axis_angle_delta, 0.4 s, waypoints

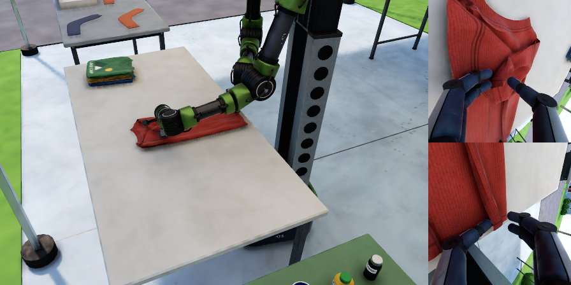R 226 -14 35, 13 -70 -71, 14 -69 71, 27, tips 0 -22 145, 12 21 146, -12 21 146. L 557 131 47, 11 -56 -82, 16 -81 57, 26, tips 0 22 145, 12 -21 147, -12 -21 147. Base. Camera 583 1340 912, -16 -77 -62, -98 20 0

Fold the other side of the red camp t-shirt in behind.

right position: -0.5 2.3 1.7; rotation: 0.99 0.15 0.04 11.5; gripper: 2.6; thumb: 0.0 0.0 0.0; index: 0.0 0.0 0.0; middle: 0.0 0.0 0.0
left position: -1.3 4.2 1.4; rotation: 0.99 0.17 0.01 5.2; gripper: 2.6; thumb: 0.0 0.0 0.0; index: 0.0 0.0 0.0; middle: 0.0 0.0 0.0
base: 0.0 0.0 0.0
